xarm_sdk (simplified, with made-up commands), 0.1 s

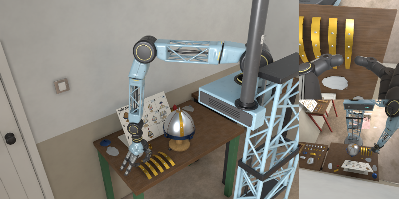R 484 392 62, -7 -1 -100, 1 100 -1, 24, tips 0 -25 158, 30 124 157, 0 22 160, -30 122 159. Base. Camera -584 1009 1200, 73 -48 -49, -58 -81 -6
arm.set_servo_cartesian([483.7, 392.1, 61.6, -179.4, -4.0, 179.6])
arm.set_gripper_position(134)
arm.move_thumb(0.0, -25.1, 158.4)
arm.move_index(30.3, 124.5, 157.3)
arm.move_middle(0.0, 22.2, 160.4)
arm.move_ring(-30.3, 122.2, 159.3)
base.move(0.0, 0.0, 0.0)

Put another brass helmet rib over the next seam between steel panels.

arm.set_servo_cartesian([483.4, 392.0, 61.3, -179.7, -4.4, 179.6])
arm.set_gripper_position(131)
arm.move_thumb(0.0, -25.0, 158.5)
arm.move_index(30.3, 124.0, 157.8)
arm.move_middle(0.0, 22.3, 160.3)
arm.move_ring(-30.3, 125.1, 156.8)
